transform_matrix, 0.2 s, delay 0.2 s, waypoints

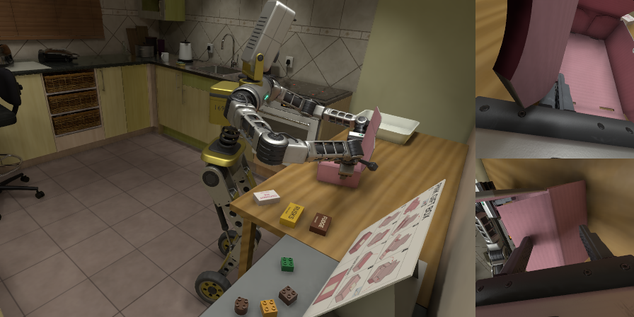R 482 -140 91, 3 76 -65, 1 -65 -76, 76. L 553 94 57, -2 -89 -45, -100 2 1, 3. Base. Camera 352 -1273 611, -24 87 -44, 95 29 7
right matrix: 0.999 0.007 0.031 0.482 -0.019 -0.653 0.757 -0.140 0.026 -0.757 -0.653 0.091; gripper: 0.076
left matrix: -0.002 -1.000 -0.022 0.553 -0.451 0.020 -0.892 0.094 0.893 0.008 -0.451 0.057; gripper: 0.003
base: 0.000 0.000 0.000

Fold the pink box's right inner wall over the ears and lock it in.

right matrix: 0.992 0.042 0.119 0.485 -0.020 -0.880 0.474 -0.124 0.125 -0.473 -0.872 0.079; gripper: 0.072
left matrix: -0.003 -1.000 -0.016 0.554 -0.459 0.016 -0.888 0.096 0.888 0.005 -0.459 0.054; gripper: 0.000
